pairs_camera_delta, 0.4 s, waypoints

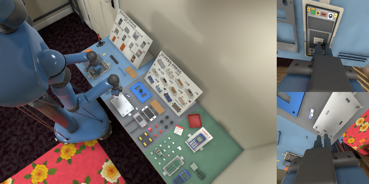R -160 13 1428, 0 41 91, -13 91 -40, 13. L -339 -172 1583, -1 41 91, 62 72 -32, 15. Base. Camera 1407, 0 -40 -92

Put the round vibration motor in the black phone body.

R: position x=+0 y=+0 z=+0 | L: position x=+0 y=+0 z=-5 rotation rx=+0.1 ry=+0.1 rz=+0.0 | base forward=+0 left=+0 turn_left=+0.0
